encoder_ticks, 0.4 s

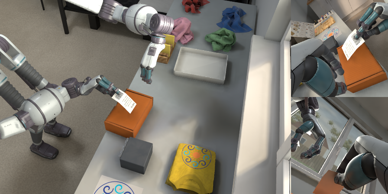R joints 54 40 -74 115 -75 -79 100, 671 -93 890, 95 -10 -28, 28 -3 96, 0, tips 21 51 153, 25 66 155, 9 55 79. L joints 81 23 -43 80 79 -87 -50, 787 34 922, 0 0 -100, 1 100 0, 20, tips 21 -38 153, 30 -78 155, 6 -78 154. Torso joints 448. Base. Camera 1067 -850 1830, -21 63 -75, 95 32 0
2665,2506,1205,3359,1197,1146,3185,0,21,51,153,25,66,155,9,55,79,2969,2307,1564,2962,2950,1054,1480,20,21,-38,153,30,-78,155,6,-78,154,448,0,0,2048

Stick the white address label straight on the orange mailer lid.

2671,2483,1205,3323,1194,1153,3196,0,23,61,150,27,54,151,9,55,79,2968,2308,1564,2964,2950,1054,1481,20,21,-39,153,30,-78,154,6,-78,154,448,0,0,2048
